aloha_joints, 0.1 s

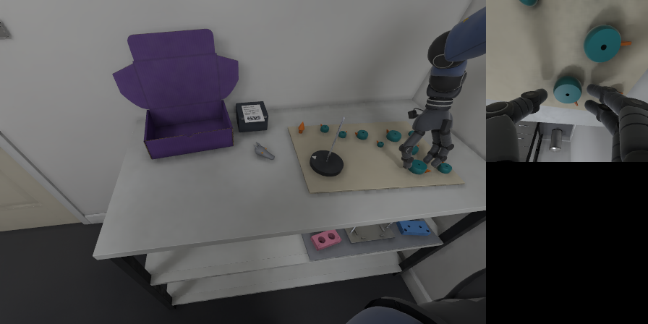R joints -34 135 -12 102 -50 37 -151, 520 -712 45, -35 1 -94, -3 -100 0, 66, tips 0 -45 176, 15 43 178, -15 43 178. Torso joints 578. Base. Camera 133 -24 594, 67 -14 -73, -21 -98 0
[-0.591, 2.363, -0.206, 1.781, -0.879, 0.646, -2.642, 0.43, 0.000, -0.045, 0.176, 0.015, 0.043, 0.178, -0.015, 0.043, 0.178, 0.578, 0.000, 0.000, 0.000]

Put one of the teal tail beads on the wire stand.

[-0.594, 2.356, -0.207, 1.781, -0.873, 0.646, -2.644, 0.43, 0.000, -0.044, 0.176, 0.015, 0.043, 0.178, -0.015, 0.043, 0.178, 0.578, 0.000, 0.000, 0.000]
